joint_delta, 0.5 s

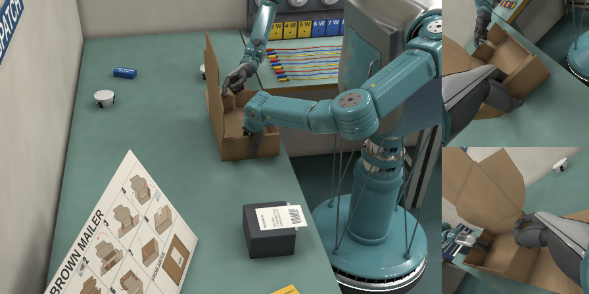R joints 77 66 -124 99 57 35 98, 440 -207 836, 0 98 -18, 98 -3 -20, 0, tips 33 78 94, 29 110 121, 5 40 64. L joints 80 26 -96 83 91 -49 -43, 493 52 781, 8 14 -99, 6 99 14, 11, tips 16 -37 123, 21 -63 125, 5 -63 125. Torso joints 271. Base. Camera 915 1273 1753, -21 -78 -59, -96 27 -1

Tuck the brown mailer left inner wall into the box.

R492495495499505497508500t501500501i496502499m500499499 L495505507501508505488489t500495499i500504499m499504499 B500500500
